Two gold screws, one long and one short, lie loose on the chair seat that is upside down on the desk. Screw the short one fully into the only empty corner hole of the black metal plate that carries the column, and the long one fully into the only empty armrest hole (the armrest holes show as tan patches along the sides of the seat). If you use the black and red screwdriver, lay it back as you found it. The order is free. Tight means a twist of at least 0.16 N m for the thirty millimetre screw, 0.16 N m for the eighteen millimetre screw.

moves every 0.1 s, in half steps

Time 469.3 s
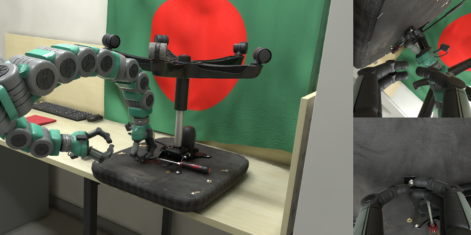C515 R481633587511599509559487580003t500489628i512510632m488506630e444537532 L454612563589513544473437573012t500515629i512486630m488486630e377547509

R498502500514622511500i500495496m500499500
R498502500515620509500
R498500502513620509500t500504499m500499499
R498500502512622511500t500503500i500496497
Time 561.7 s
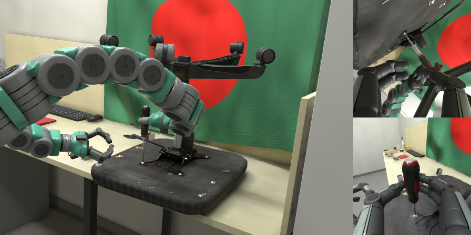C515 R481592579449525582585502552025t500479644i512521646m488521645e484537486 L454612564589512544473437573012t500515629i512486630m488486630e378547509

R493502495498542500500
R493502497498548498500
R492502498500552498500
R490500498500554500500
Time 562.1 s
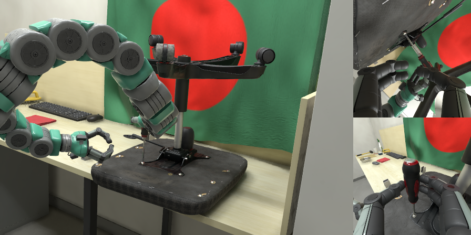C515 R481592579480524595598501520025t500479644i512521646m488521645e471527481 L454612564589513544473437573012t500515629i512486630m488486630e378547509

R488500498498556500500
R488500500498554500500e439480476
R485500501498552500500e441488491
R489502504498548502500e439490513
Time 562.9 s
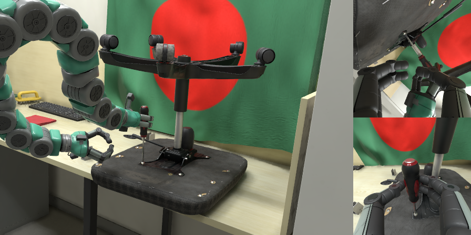C515 R478592579545526585588502453025t500479644i512521646m488521645e441520486 L454612564589512544473437573012t500515629i512486630m488486630e378547509

R495502505500550500500
R495502505500548500500
R497502507500544500500
R497502507500538500500
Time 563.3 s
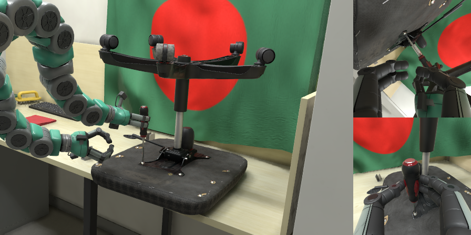C515 R477592579569526567569501428025t500479644i512521646m488521645e422519500 L454612564589513544473437573012t500515629i512486630m488486630e378547509

R499502506500532500500
R499502506500526498500
R501502506500516498500
R503500505
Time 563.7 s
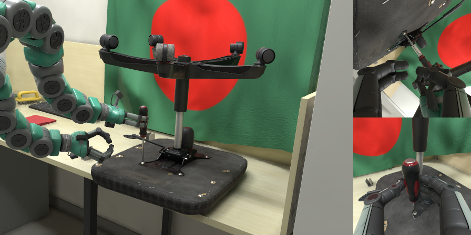C515 R477592579578526556558501419025t500479644i512521646m488521645e413520508 L454612564589513544473437573012t500515629i512486630m488486630e378547509

R506496503
R504490501502498500500
R506488501502486500500
R510486500502472500500
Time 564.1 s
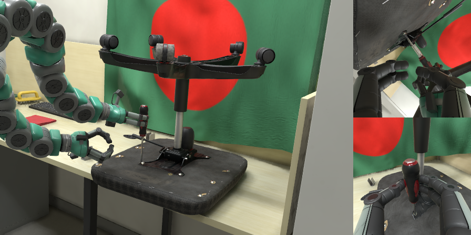C515 R477591579575526561563501422025t500479644i512521646m488521645e414519506 L454612564589513544473437573012t500515629i512486630m488486630e378547509

R511490498500460500500e548488450
R511492498502450498500e555490449
R511496496502446498500e567496450
R511500496500446500500e579498450
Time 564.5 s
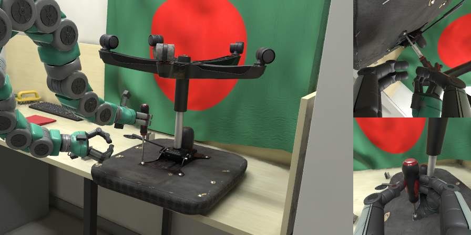C515 R478590579550525583585501448025t500479644i512521646m488521645e425517496 L454612564589513544473437573012t500515629i512486630m488486630e378547509

R511498496500446500500e582502455
R513496496500444500500e582506465
R511498498500440500500e589514472
R510500500500438500500e600522477
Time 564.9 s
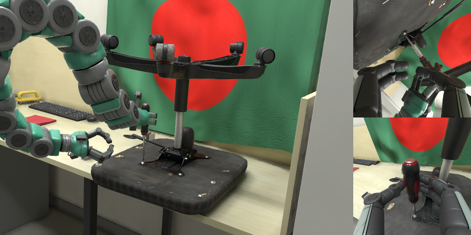C515 R479590579515526595599501484025t500479644i512521646m488521645e442518489 L454612564589513544473437573012t500515629i512486630m488486630e378547509

R510500500502438502500e605530482
R512500500502438500500
R508502502500438500500e608544488
R506502501500440502500e615548485
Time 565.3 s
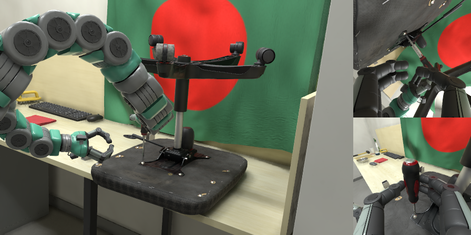C515 R480590579475526593597501526025t500479644i512521646m488521645e462525487 L454612564589513544472437573012t500515629i512486630m488486630e378547509

R508502502502446502500e611554487
R508500502502450500500e601560495
R510502502502452500500e589564505
R511516498500450500500e586582517
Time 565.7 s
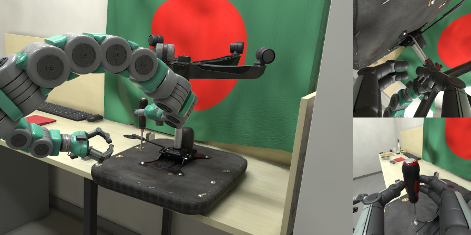C515 R479585581452523584587501549025t500479644i512521646m488521645e479531485 L454612564589513544473437573012t500515629i512486630m488486630e378547509

R525544488496450499500e589608523 L500500500
R523540486494464499500
L500500500
R494506499
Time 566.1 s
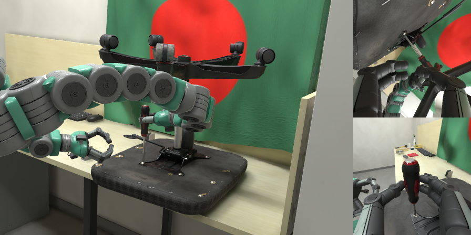C515 R481591580433526570572502569025t500479644i512521646m488521645e491545488 L454612564589513544472437573012t500515629i512486630m488486630e377547509

R500498500 L500500500
hold
R500498502
hold
L500500500
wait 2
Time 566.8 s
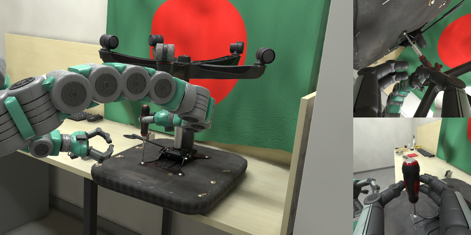C515 R482591580433526570573502568025t500479644i512521646m488521645e491545488 L454612564589513544473437573012t500515629i512486630m488486630e378547509

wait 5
R502498498
hold
hold
hold
hold
R498500500
hold
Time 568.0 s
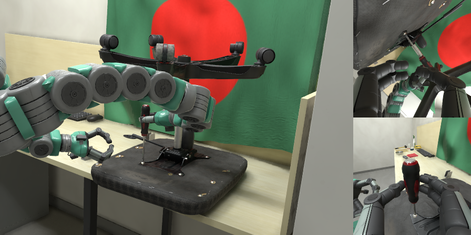C515 R482591579434526570573502568025t500479644i512521646m488521645e491545488 L454612564589513544473437573012t500515629i512486630m488486630e378547509

hold
hold
hold
R502500500
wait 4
R500502500
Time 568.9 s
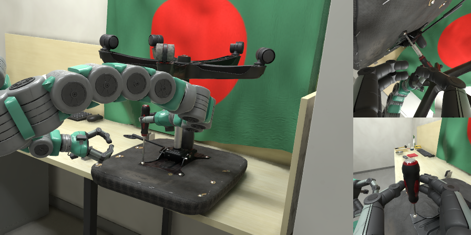C515 R482591579434526570573502568025t500479644i512521646m488521645e491545488 L454612564589513544473437573012t500515629i512486630m488486630e378547509

R500504500
hold
hold
R500500500
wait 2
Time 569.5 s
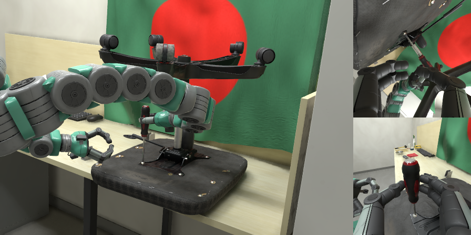C515 R482592580434526570573502568025t500479644i512521646m488521645e491546488 L454612564589513544473437573012t500515629i512486630m488486630e378547509

R500502500500502500500
R498502500500504500500
R498502498500510500500
R498500498500518500500
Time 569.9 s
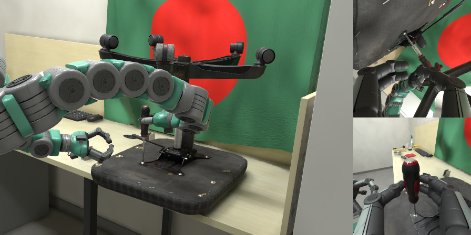C515 R482592579437525573576502565025t500479644i512521646m488521645e489544488 L454612564589513544473437573012t500515629i512486630m488486630e378547509

R496500497500524500500
R494500497500530500500
R494500497500536498500
R493500497498542498500
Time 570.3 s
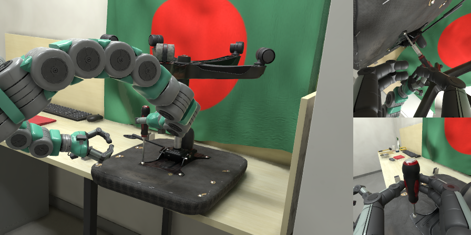C515 R481592579456525586589501546025t500479644i512521646m488521645e481535485 L454612564589513544473437573012t500515629i512486630m488486630e378547509

R493500497498548500500
R491500496498552500500
R491498496500554498500
R490500498500556498500
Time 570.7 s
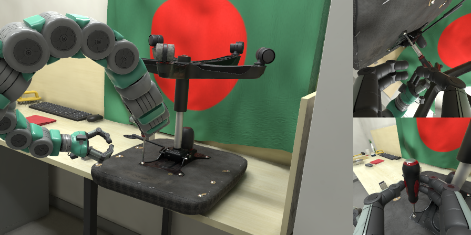C515 R481592578490524597600501510025t500479644i512521646m488521645e468526479 L454612564589513544473437573012t500515629i512486630m488486630e378547509

R488500500498550500500e457494459
R488502500498544502500e466504467
R489502502498540500500e461502490
R489502504498540500500
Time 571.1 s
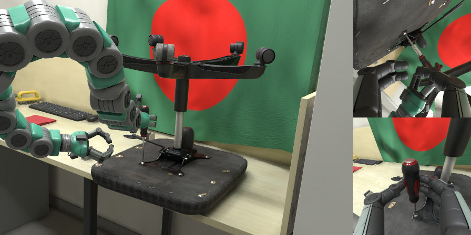C515 R479592578520525595598502479025t500479644i512521646m488521645e460525472 L454612564589512544473437573012t500515629i512486630m488486630e378547509

R493502503498540500500
R495502503498544500500
R499502504498548500500
R497502504500550500500
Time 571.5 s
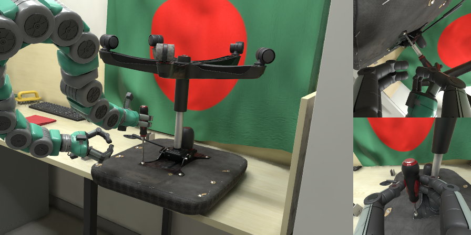C515 R478592579544526586589501454025t500479644i512521646m488521645e442520485 L454612564589512544473437573012t500515629i512486630m488486630e378547509

R497502504500548500500
R497502506500546498500
R497502507500542498500
R497502506500538498500
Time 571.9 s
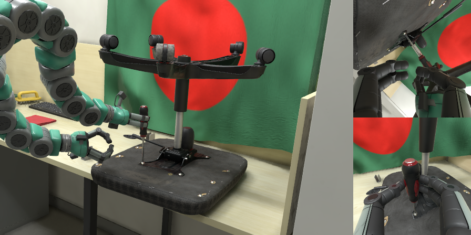C515 R477592579568526568570501429025t500479644i512521646m488521645e424519499 L454612564589513544473437573012t500515629i512486630m488486630e378547509

R499502506500530500500
R501502506500524500500
R505500505
R506498503
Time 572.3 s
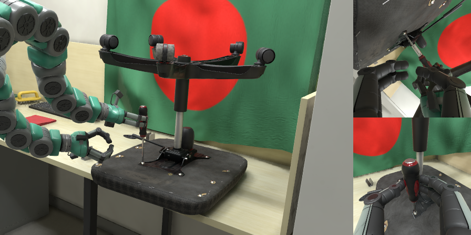C515 R476592579578526556558501419025t500479644i512521646m488521645e417520506 L454612563589513544473437573012t500515629i512486630m488486630e378547509

R506494501500500498500
R506488501500494498500e501492494
R508486502502482498500e519488475
R511488498502470498500
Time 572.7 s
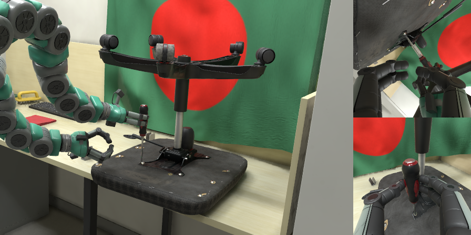C515 R477591579574526563565501424025t500479644i512521646m488521645e418519504 L454612564589513544473437573012t500515629i512486630m488486630e378547509

R511492496502458500500e562488441
R513492496502448500500e569488438
R513494496500446500500e575492441
R513496496500446500500e580498446
